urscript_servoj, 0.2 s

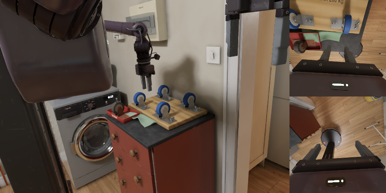R joints 141 48 -118 122 -84 34 158, 394 -202 441, 0 0 -100, 0 -100 0, 110. L joints 90 97 -104 114 -76 -6 -55, 321 453 210, 0 0 -100, 33 -95 0, 42. Torso joints 938. Base. Camera 115 -538 513, 18 93 -33, 97 -22 -11
servoj([2.4573, 0.8345, -2.0590, 2.1235, -1.4578, 0.5867, 2.7489]) # right
rq_move(0) # right
servoj([1.5630, 1.6985, -1.8228, 1.9951, -1.3297, -0.1076, -0.9542]) # left
rq_move(158) # left
set_torso([0.938])
set_base([0.000, 0.000, 0.0000])

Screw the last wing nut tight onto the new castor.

servoj([2.4581, 0.8359, -2.0587, 2.1254, -1.4580, 0.5865, 2.7497]) # right
servoj([1.5616, 1.6988, -1.8232, 1.9959, -1.3279, -0.1078, -0.9539]) # left
set_base([0.000, 0.000, -0.0003])
